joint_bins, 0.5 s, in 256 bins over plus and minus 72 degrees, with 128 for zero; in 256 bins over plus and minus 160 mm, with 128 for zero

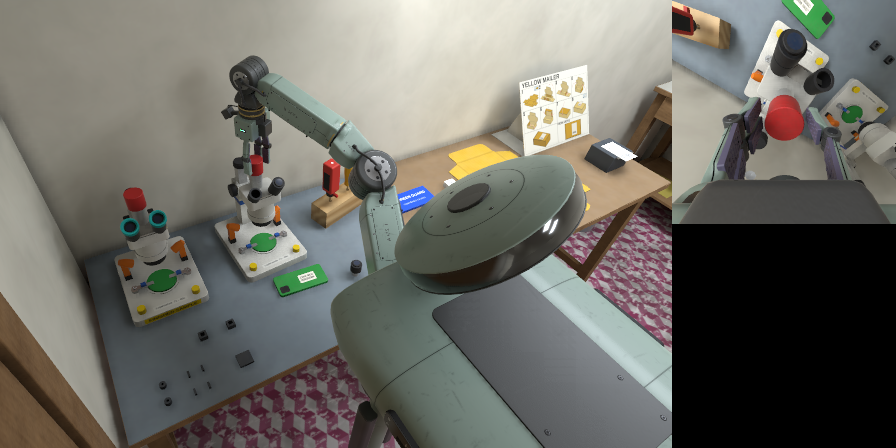R joints 27 120 -84 56 -67 110 1, 811 52 321, 2 0 -100, -55 83 -1, 56. Torso joints 621. Base. Camera -111 397 1036, 60 -40 -69, -51 -86 6

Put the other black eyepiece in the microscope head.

144 132 137 141 134 132 122 110 128 128 128 128
